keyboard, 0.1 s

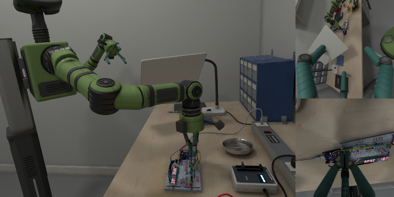R 125 385 691, 0 100 0, 14 0 -99, 4. L -169 55 1202, 38 52 -77, -91 34 -22, 102. Camera 432, -2 24 97, 99 10 0

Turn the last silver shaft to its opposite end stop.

R> e7 x4
